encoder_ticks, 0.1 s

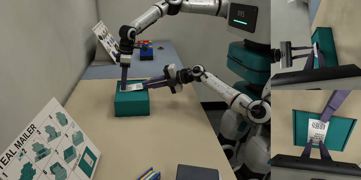R joints 100 11 -125 54 -67 64 45, 632 -135 892, 14 -2 -99, 12 99 0, 30. L joints 22 8 -60 102 -24 -49 -34, 527 -108 898, 84 -45 -31, -33 4 -94, 14. Torso joints 376. Base. Camera 688 931 1358, -10 -90 -42, -99 13 -5
3183,2169,625,2666,1282,2778,2559,30,2300,2143,1365,3209,1779,1494,1659,14,376,0,0,2048

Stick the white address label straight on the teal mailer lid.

3173,2167,624,2661,1280,2770,2556,30,2274,2184,1349,3299,1776,1445,1658,14,376,0,0,2048
